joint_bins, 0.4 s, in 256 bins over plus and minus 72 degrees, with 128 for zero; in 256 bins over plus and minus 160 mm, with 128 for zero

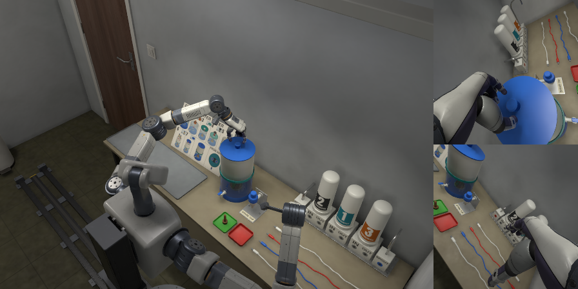R joints 56 78 -8 111 -83 101 -173, 420 -400 403, 0 0 -100, 92 39 0, 96, tips 15 -12 123, 21 106 124, 4 106 125, -13 107 122, -28 104 102. L joints 105 27 -83 64 109 -73 -21, 661 85 373, 1 0 -100, -50 87 -1, 33, tips 15 -14 124, 15 -80 126, 6 -44 73, -10 -40 63, -22 -40 58. Torso joints 664. Base. Camera -320 -764 1519, 52 53 -67, 71 -71 -1

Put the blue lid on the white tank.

128 128 128 128 128 128 128 255 128 128 128 128 128 128 128 128 128 128 128 128 128 128 128 134 149 129 145 134 120 128 105 128 128 128 128 128 128 128 128 128 128 128 130 129 129 129 128 128 128 128
